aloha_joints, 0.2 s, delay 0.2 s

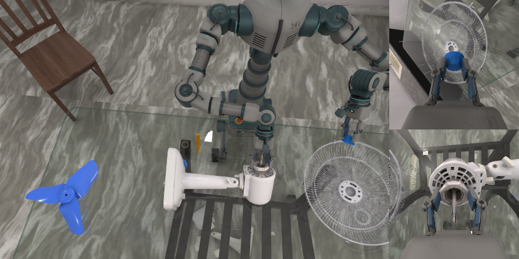R joints 75 25 -83 105 -147 84 -96, 580 -44 154, 66 1 -75, -5 -100 -6, 58. L joints 60 54 -40 128 -126 103 -8, 497 271 279, 57 6 -82, -71 -46 -53, 33. Torso joints 342. Base. Camera 938 -279 1204, -44 -4 -90, -4 100 -2
[1.049, 0.944, -0.706, 2.239, -2.196, 1.799, -0.148, 0.34, 1.303, 0.443, -1.450, 1.831, -2.557, 1.462, -1.682, 0.61, 0.342, 0.000, 0.000, 0.000]

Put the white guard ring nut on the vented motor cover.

[1.049, 0.944, -0.706, 2.239, -2.196, 1.799, -0.149, 0.24, 1.298, 0.438, -1.455, 1.807, -2.564, 1.441, -1.689, 0.51, 0.342, 0.000, 0.000, 0.000]
